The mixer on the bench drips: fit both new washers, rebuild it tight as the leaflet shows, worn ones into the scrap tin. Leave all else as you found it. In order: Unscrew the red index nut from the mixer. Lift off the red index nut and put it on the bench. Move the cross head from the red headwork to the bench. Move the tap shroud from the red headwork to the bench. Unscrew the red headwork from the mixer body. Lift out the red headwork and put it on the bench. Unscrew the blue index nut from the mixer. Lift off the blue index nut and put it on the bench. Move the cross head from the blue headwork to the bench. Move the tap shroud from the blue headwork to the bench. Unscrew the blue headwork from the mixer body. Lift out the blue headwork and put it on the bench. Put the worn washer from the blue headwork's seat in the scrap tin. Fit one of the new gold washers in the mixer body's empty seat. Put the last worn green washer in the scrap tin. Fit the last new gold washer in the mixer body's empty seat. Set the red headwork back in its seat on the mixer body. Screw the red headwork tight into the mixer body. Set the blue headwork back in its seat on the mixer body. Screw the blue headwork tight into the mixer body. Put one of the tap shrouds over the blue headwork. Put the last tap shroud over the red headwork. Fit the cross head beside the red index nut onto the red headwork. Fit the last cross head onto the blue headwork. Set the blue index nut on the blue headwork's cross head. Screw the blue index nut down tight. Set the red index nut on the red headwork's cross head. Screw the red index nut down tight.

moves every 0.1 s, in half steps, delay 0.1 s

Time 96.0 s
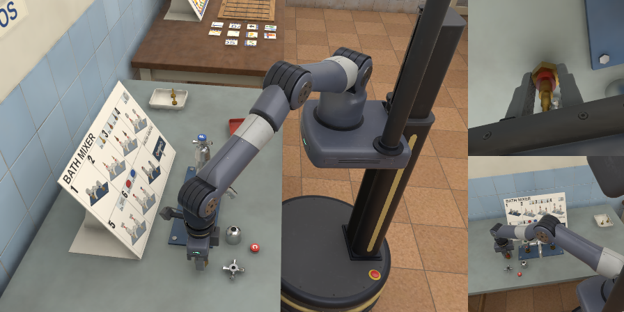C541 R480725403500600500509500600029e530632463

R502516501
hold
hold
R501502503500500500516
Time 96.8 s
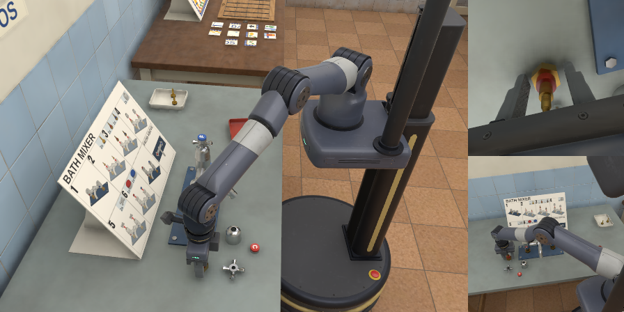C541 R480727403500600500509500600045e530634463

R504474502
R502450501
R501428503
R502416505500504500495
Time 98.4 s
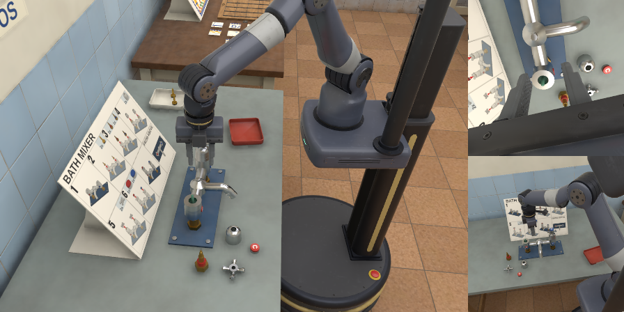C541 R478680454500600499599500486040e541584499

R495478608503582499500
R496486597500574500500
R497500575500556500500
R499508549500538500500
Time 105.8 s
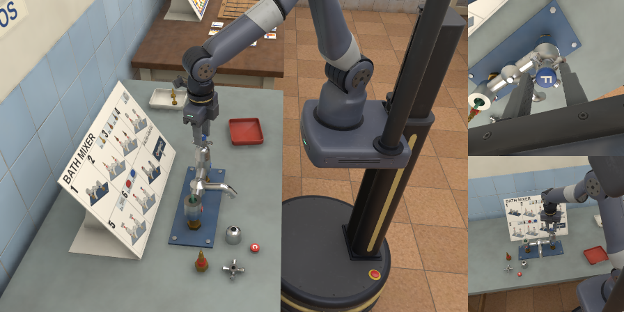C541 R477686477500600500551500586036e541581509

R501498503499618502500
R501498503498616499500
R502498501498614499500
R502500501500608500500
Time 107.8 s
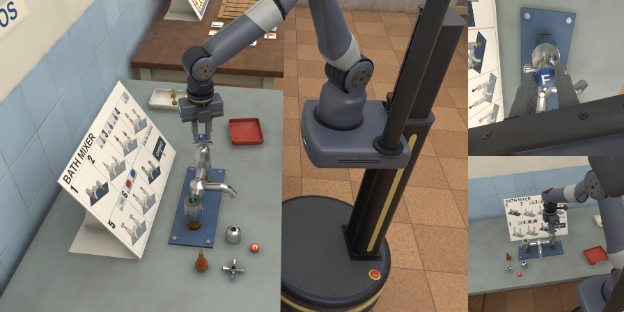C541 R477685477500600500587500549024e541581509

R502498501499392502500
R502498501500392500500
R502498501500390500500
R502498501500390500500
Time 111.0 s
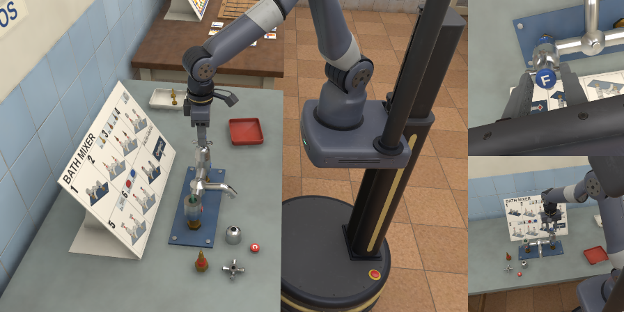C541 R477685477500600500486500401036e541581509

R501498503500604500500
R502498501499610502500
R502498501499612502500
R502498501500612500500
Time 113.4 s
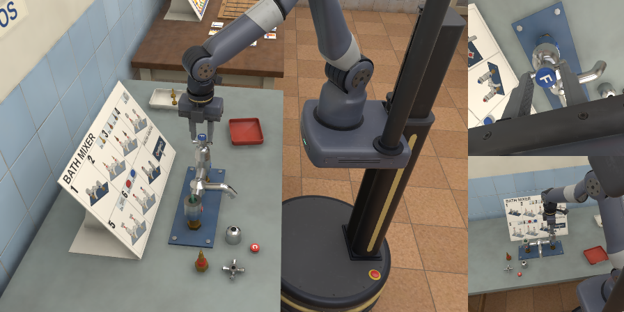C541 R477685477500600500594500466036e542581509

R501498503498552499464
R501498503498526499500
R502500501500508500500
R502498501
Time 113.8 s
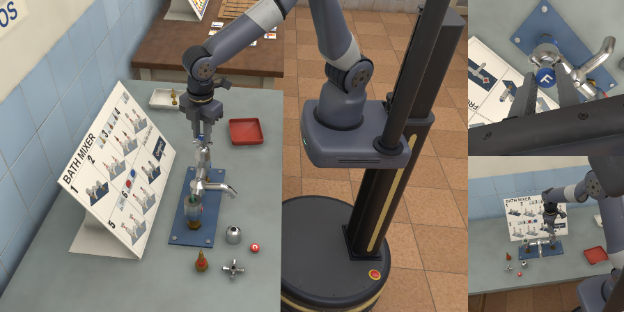C541 R477685477500600500583500444024e541580509

hold
hold
R502498501500494500500
R502498501500470500500
R502498501500444500500
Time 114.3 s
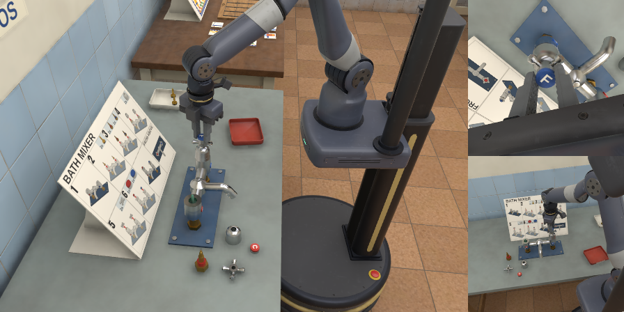C541 R477685478500600500585500448023e541581509

R502498501500418500500
R502498501500400500500
R502498501500392500500
R502498501500390500500
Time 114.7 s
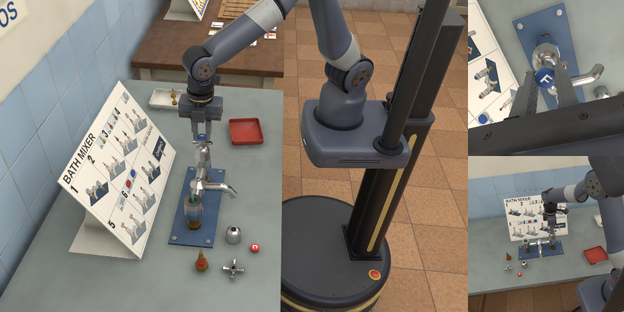C541 R477685478500600500600500510023e541581509

R502498501500392500500
R502498501500392500500
R502498501500390500500
R502498501500390500500
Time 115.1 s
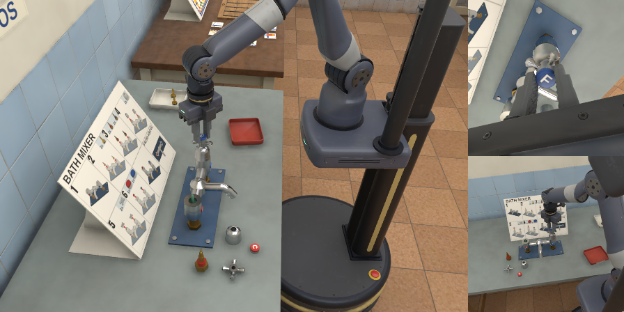C541 R477685477500600500561500579023e541581509

R502498501500390500500
R504498502500390500500
R504498502502392501500
R504498502502390501500
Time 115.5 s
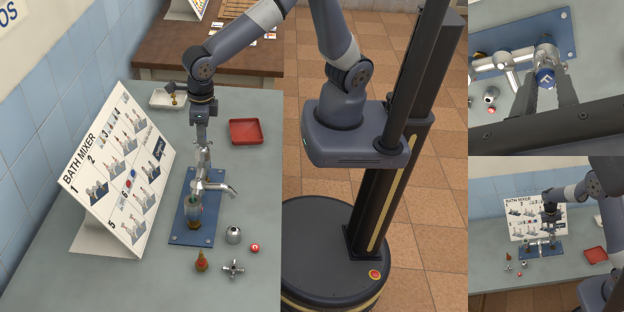C541 R477685477500600500494500600023e541580509

R504498502500390500500
R504498502500390500500
R504498502502390501500
R504498502502390501500
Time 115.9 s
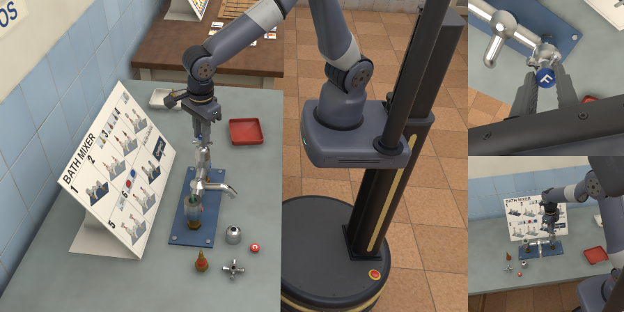C541 R477685477500600500417500556023e542580509

R503498504500392500500
R501498503500390500500
R501498503502390501500
R501498503502390501500
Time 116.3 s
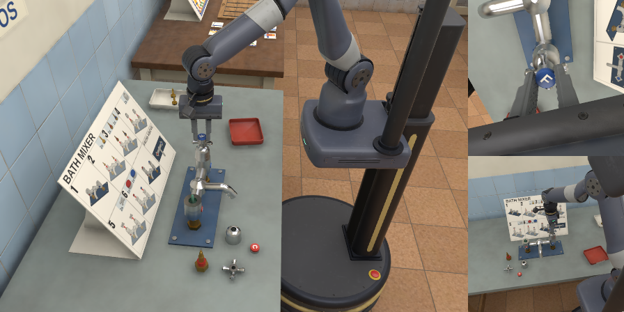C541 R477685477500600500403500477023e541581509

R501498503500392500500
R501498503500390500500
R502498501500392500500
R502498501500396500500
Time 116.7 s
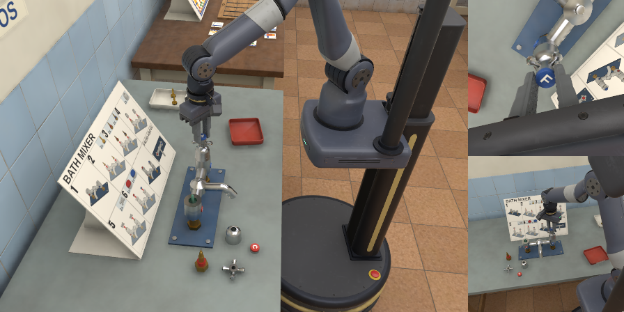C541 R477685477500600500450500414023e541581509

R501498503500408500500
R501498503500426500500
R501498503500458500500
R501498503500486500500
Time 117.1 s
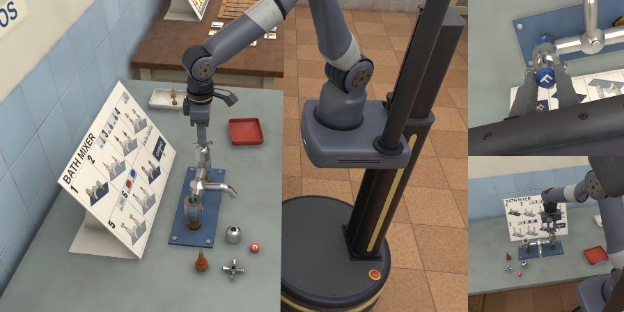C541 R477685477500600500509500400023e541581509

hold
hold
R502498501502500501512
hold
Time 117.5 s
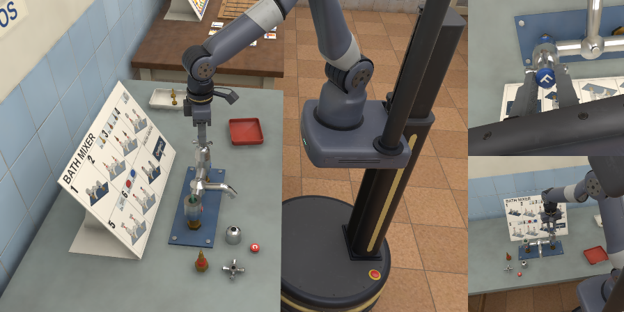C541 R477685477500600500511500401024e542580509

R501498503500500500500
hold
R501500503500506500500
R502500501500534500500
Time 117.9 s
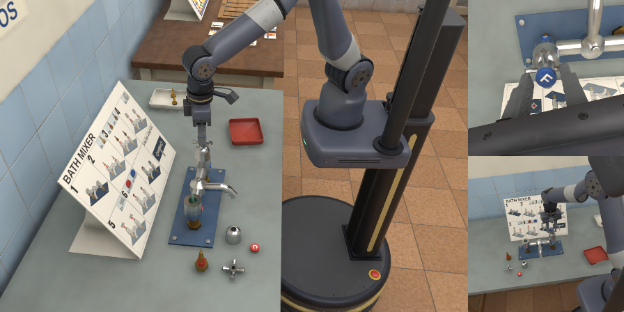C541 R477685478500600500511500401035e541580509

R502498501500566500500
R504498502500590500500
R504498502499604502500
R501498503499610502500
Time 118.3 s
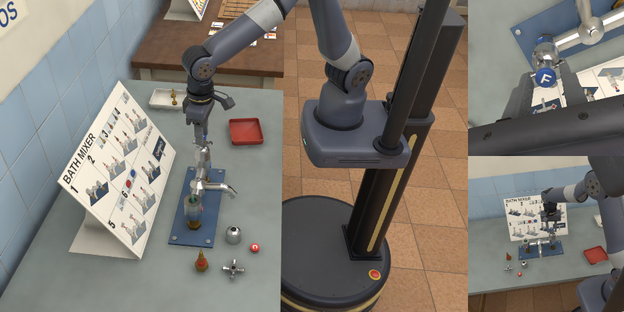C541 R478685477500600500459501409035e542580509

R501498503500612500500
R501500503498612499500
R502500501498610499500
R502498501500610500500
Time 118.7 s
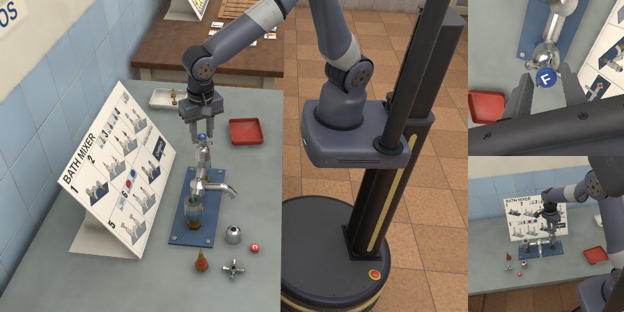C541 R477685477500600500409500459035e542580509

R502498501500614500500
R501498503500614500500
R501498503500612500500
R502500501500610500500
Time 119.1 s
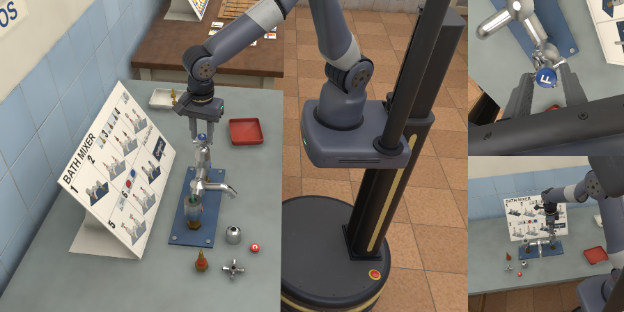C541 R477685477500600500413500550035e542580509

R502500501498612499500
R501498503497612501500
R501498503499612502500
R502498501500610500500
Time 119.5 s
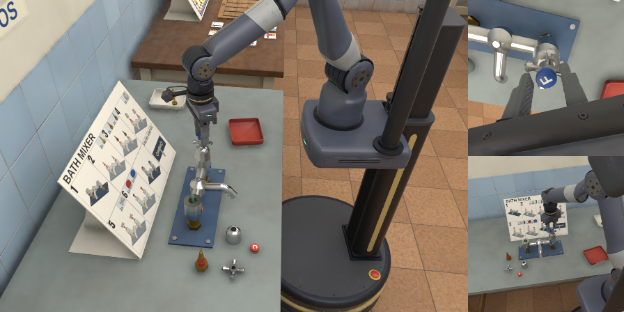C541 R477685477500600500469500595035e542580509

R502498501500612500500
R501498503500612500500
R503498504498612499500
R501500503498612499500
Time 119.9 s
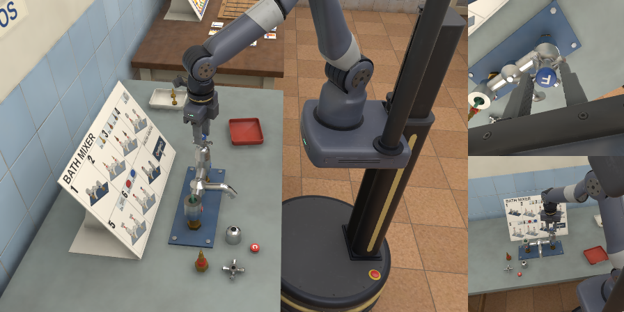C541 R477685477500600500558500582035e542580509

R502500501500612500500
R502498501500612500500
R502498501499612502500
R501498503499606502500
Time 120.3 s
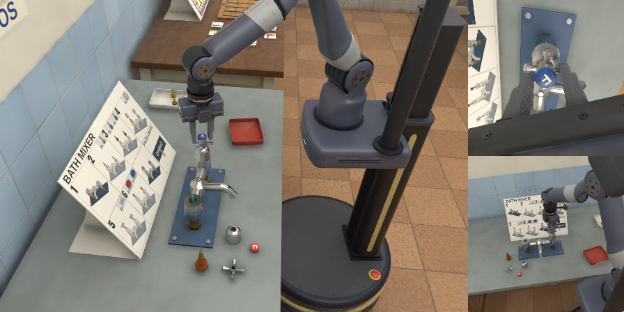C541 R477685477500600500598500522035e541581509

R501498503500596500500
R501498503500574500500
R502500501500550500465
R502500501500526500500
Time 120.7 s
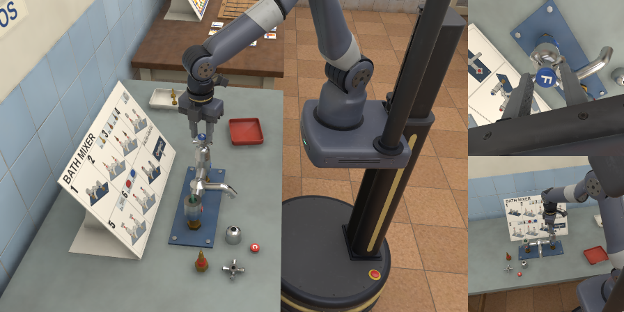C541 R477685477500600500587500450035e542580509

hold
hold
hold
hold
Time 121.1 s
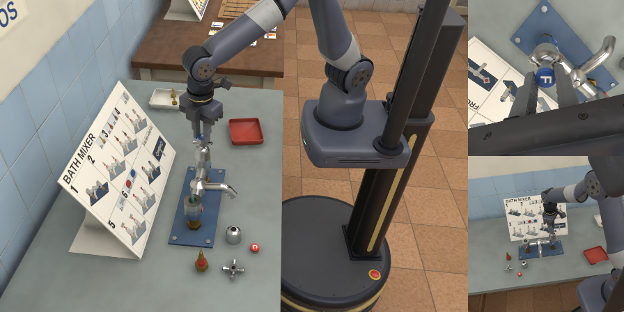C541 R477685477500600500583500444023e541581509

R503498504500494500500
R503498504500470500500
R503498504500442500500
R504498502500418500500
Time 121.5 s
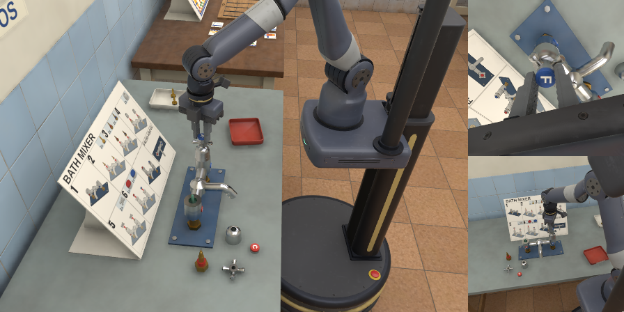C541 R477685477500600500591500458023e542580509

R503498504500402500500
R501498503500392500500
R501498503500390500500
R501498503500390500500
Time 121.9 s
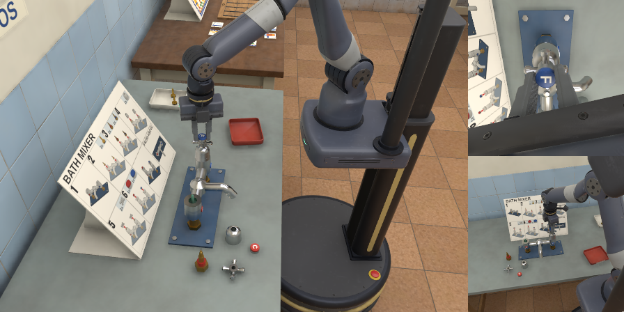C541 R477685477500600500596500530023e542580509

R501498503500392500500
R501498503500390500500
R501498503500390500500
R501498503500390500500
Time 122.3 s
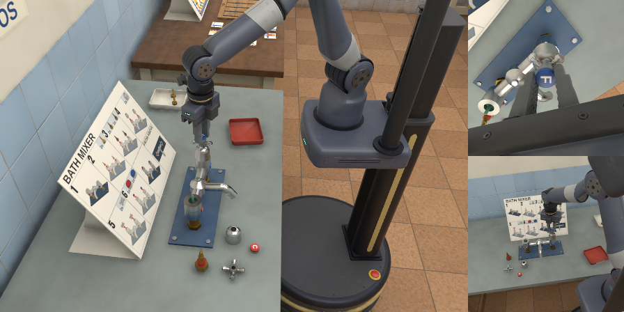C541 R477685477500600500544500590023e542580509

R502498501500390500500
R502498501500390500500
R502498501500390500500
R502498501500390500500
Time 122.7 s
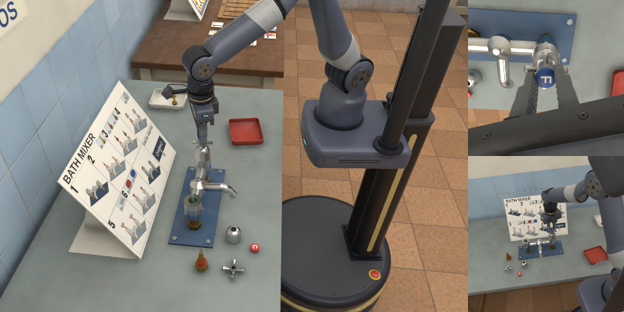C541 R477685477500600500456500590023e541581509

R502498501500390500500
R502498501500390500500
R502498501500390500500
R502498501500392500500
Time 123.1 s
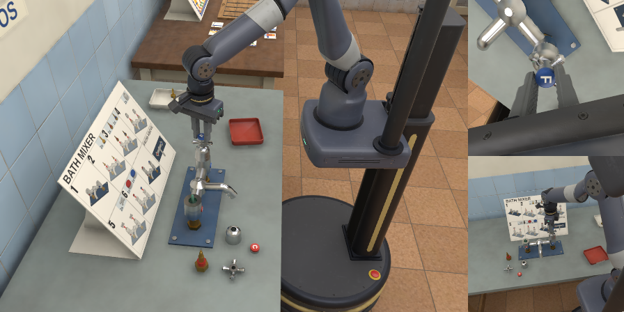C541 R477685478500600500404500528023e542580509

R502498501500392500500
R502498501500390500500
R502498501500390500500
R502498501501392498500
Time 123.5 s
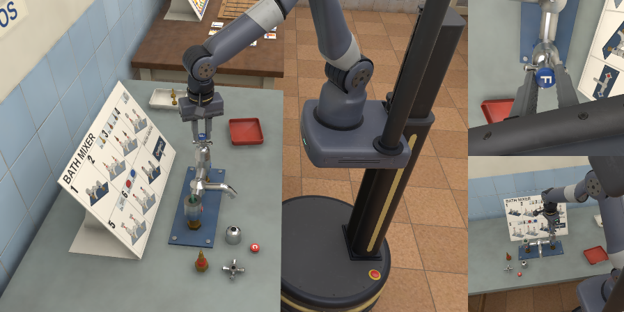C541 R477685478500600500409500459023e542580509

R502498501501390498500
R504498502500390500500
R504498502500394500500
R504498502500408500500
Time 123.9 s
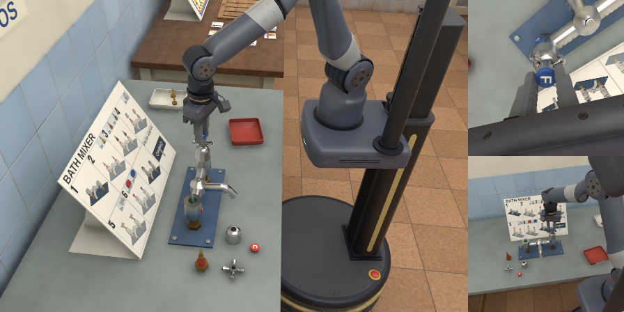C541 R477685477500600500477500403023e542580509

R504498502500428500500
R504498502502458501500
hold
hold
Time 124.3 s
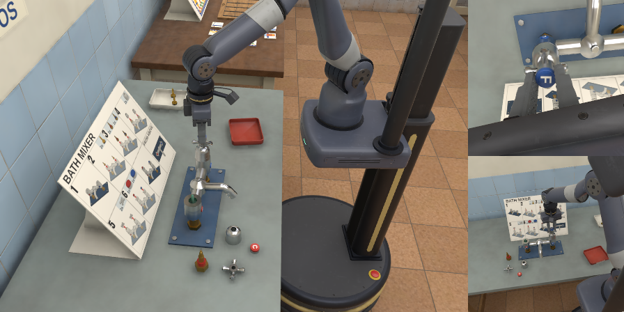C541 R477685477499600500511500401023e542580509

R504498502501500498513
hold
hold
R501498503
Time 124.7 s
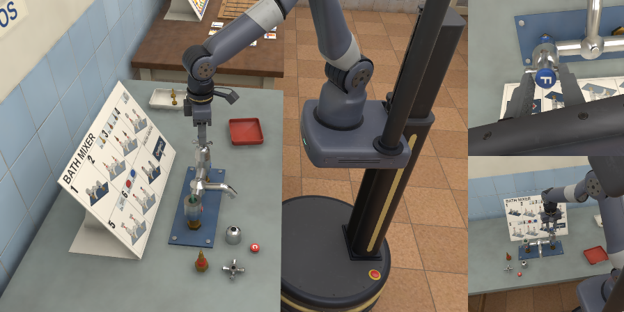C541 R478685477500600500511500401036e542580509

R501498503500506500500
R501498503500534500500
R501500503500566500500
R501500503500590500500
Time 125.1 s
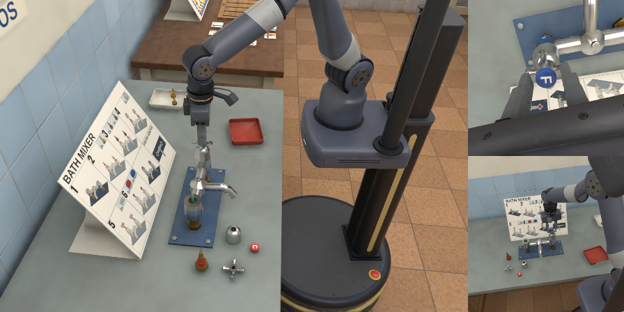C541 R477685477500600500486500401036e542580509

R502498501500604500500
R502498501500610500500
R502498501499612502500
R501498503499612502500
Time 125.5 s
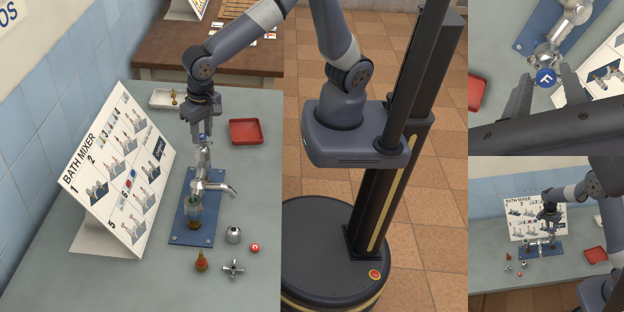C541 R477685477500600500420500440036e542580509

R501498503500614500500
R501500503498612499500
R502500501498612499500
R504498502500610500500
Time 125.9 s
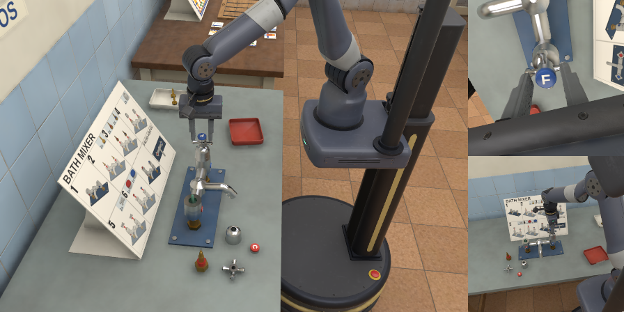C541 R477685477500600500402500520036e542580509

R502498501500612500500
R501498503500612500500
R501498503500614500500
R501498503498612499500
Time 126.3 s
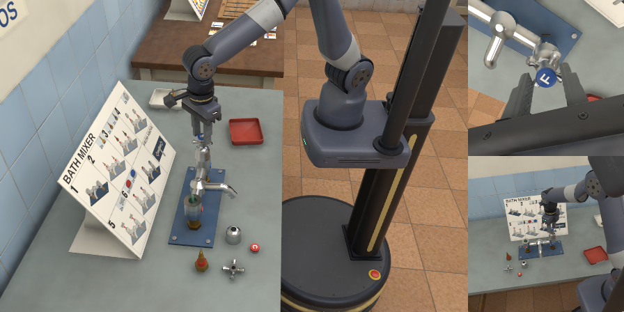C541 R477685478500600500449500586036e542580509

R502500501498612499500
R502500501500612500500
R502498501500612500500
R501498503499612502500
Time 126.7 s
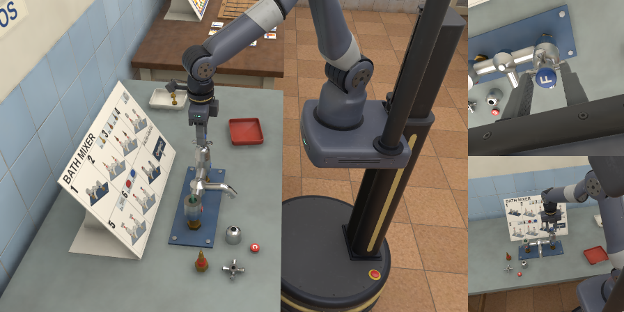C541 R477685477500600500530500596036e542580509

R501498503499612502500
R502498501500610500500
R502498501498612499500
R501500503500612500500
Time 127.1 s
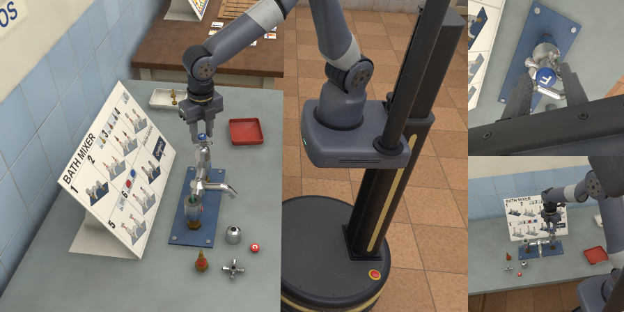C541 R477685477500600500591500542036e542580509

R503498504500612500500
R502498501500604500500
R501498503499596502500
R501500503499574502500
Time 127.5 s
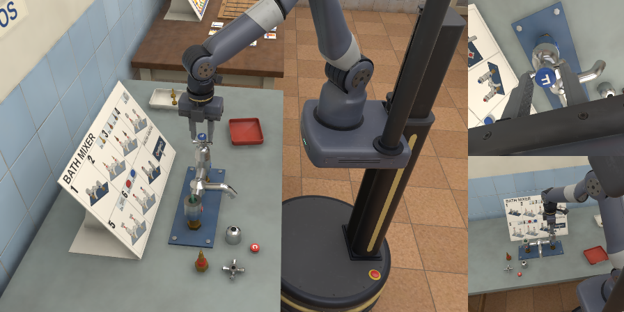C541 R477685477500600500594500466036e542580509

R502498501500552500464
R502498501500526500500
hold
hold
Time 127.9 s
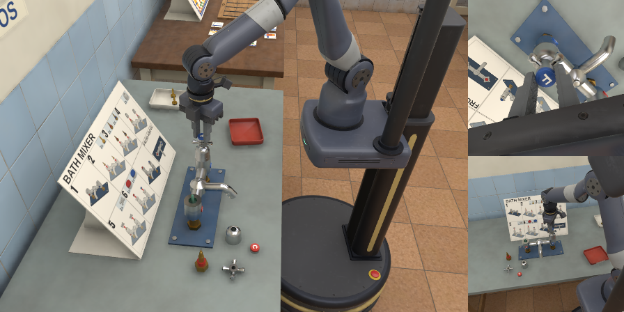C541 R477685477500600500583500445024e542580509

R503500504500494500500
R503500504500468500500
R503500504500438500500
R503500504500408500500
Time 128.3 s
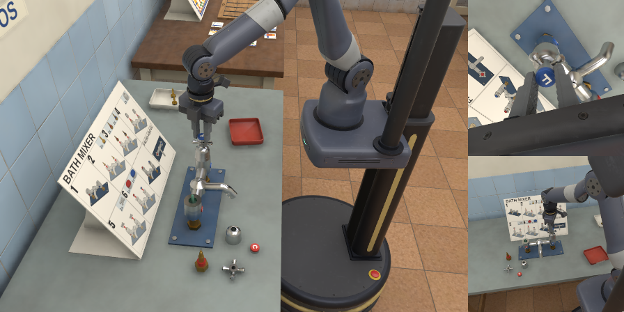C541 R477685477500600500594500465023e542580509

R503500504500390500500
R503500504500384500500
R501500503500382500500
R501500503500382500500
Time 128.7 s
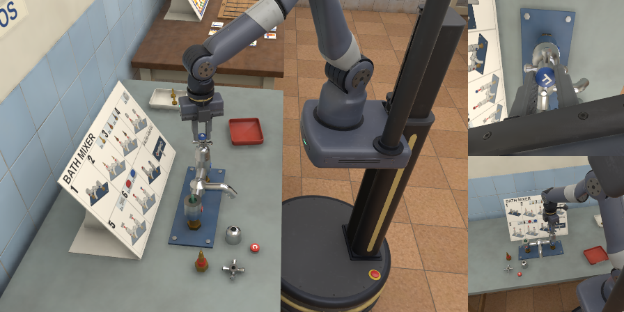C541 R477685477500600500588500547023e542580509

R501500503502382501500
R501500503502382501500
R501500503500382500500
R501500503500384500500
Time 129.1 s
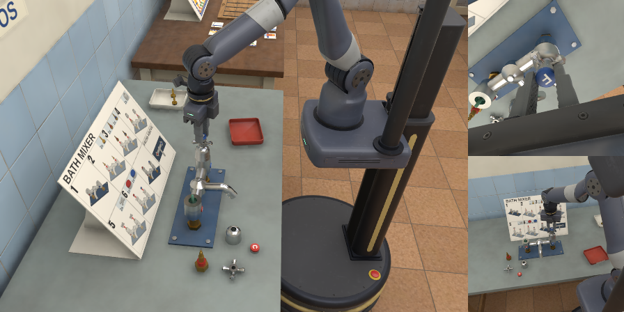C541 R477685477500600500521500598023e542580509

R501500503502382501500
R502500501502380501500
R502500501502382501500
R502500501502382501500
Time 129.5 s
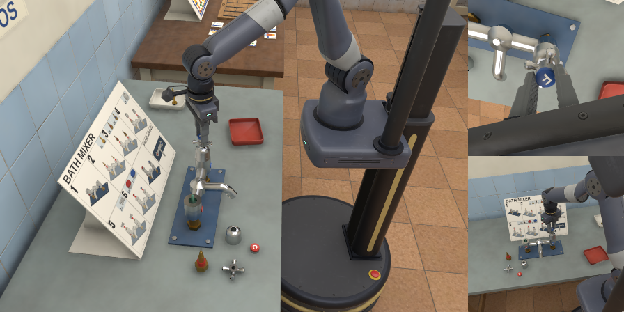C541 R477685477500600500437501578023e542580509

R502500501502382501500
R502500501502382501500
R502498501502384501500
R502496501499380502500
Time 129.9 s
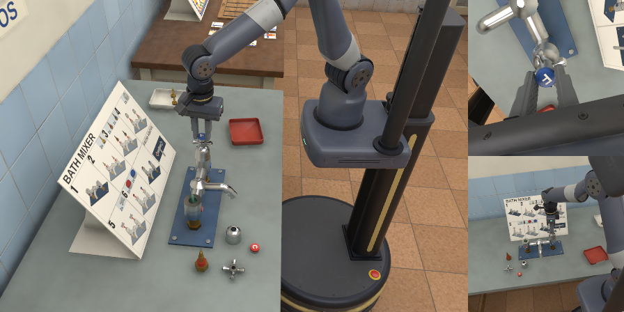C541 R477685478501600500400501502023e542580509

R502494501499380502500
R502492501499382502500
R502490501499382502500
R502490501499382502500
